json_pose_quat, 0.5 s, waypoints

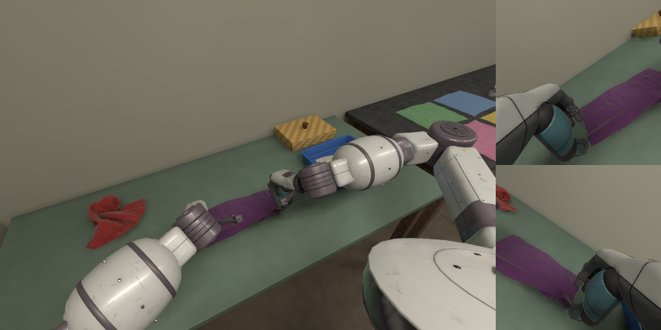R 660 -166 123, 11 -2 -99, 98 -17 11, 35, tips 21 30 153, 30 86 155, 6 86 155. L 709 113 123, 10 -2 -99, -98 16 -10, 35, tips 21 -30 153, 30 -86 154, 6 -86 155. Base. Camera 242 221 773, 64 -41 -65, -57 -82 -5
{"right": {"position": [0.660, -0.166, 0.123], "rotation": [0.045, 0.763, 0.644, 0.036], "gripper": 0.035, "thumb": [0.021, 0.030, 0.153], "index": [0.030, 0.086, 0.155], "middle": [0.006, 0.086, 0.155]}, "left": {"position": [0.709, 0.113, 0.123], "rotation": [0.033, -0.645, 0.762, -0.040], "gripper": 0.035, "thumb": [0.021, -0.030, 0.153], "index": [0.030, -0.086, 0.154], "middle": [0.006, -0.086, 0.155]}, "base": [0.000, 0.000, 0.000]}

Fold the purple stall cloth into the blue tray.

{"right": {"position": [0.667, -0.167, 0.124], "rotation": [0.040, 0.746, 0.663, 0.034], "gripper": 0.045, "thumb": [0.021, 0.024, 0.153], "index": [0.030, 0.092, 0.155], "middle": [0.006, 0.092, 0.155]}, "left": {"position": [0.710, 0.111, 0.124], "rotation": [0.031, -0.624, 0.780, -0.036], "gripper": 0.047, "thumb": [0.021, -0.023, 0.153], "index": [0.030, -0.093, 0.154], "middle": [0.006, -0.092, 0.155]}}
